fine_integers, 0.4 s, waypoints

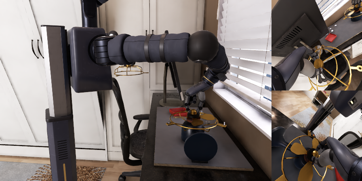R 465 -289 161, 0 1 -100, -84 54 0, 11, tips 16 30 124, 16 65 125, 6 45 62, -10 42 56, -22 42 51. L 405 322 325, 0 0 -100, -87 49 1, 33, tips 15 -23 125, 23 -71 125, 7 -72 125, -10 -43 56, -22 -42 51. Base. Camera -117 -932 454, 41 89 -23, 91 -42 -2
46530,-28867,16081,-15026,27500,96,1065,1565,2954,12412,1589,6508,12485,636,4530,6230,-1036,4233,5604,-2207,4203,5083,40495,32197,32541,15818,-27121,-86,3309,1539,-2329,12452,2281,-7117,12545,676,-7160,12538,-993,-4317,5589,-2177,-4173,5110,0,0,0

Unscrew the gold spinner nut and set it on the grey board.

46451,-28812,16054,-24781,19255,16,0,1735,5068,11689,1828,4570,11801,639,4455,6313,-1056,4253,5593,-2167,4204,5067,40389,32192,32578,15819,-27126,-82,1816,1701,-4232,11950,2460,-6233,12356,474,-6261,12238,-1004,-4344,5567,-2140,-4173,5112,5,1,5
